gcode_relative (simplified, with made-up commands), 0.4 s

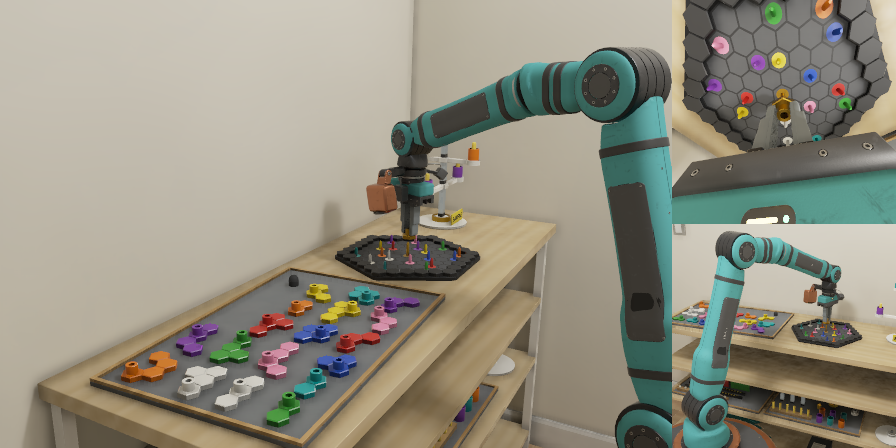R 549 -498 78, 0 0 -100, -75 67 0, 18. Camera 433 1058 511, 18 -95 -26, -98 -19 0

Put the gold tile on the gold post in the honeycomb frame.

G91 G1 X0.0 Y-0.7 Z-1.5 A0.1 B0.0 C0.0 S0.0
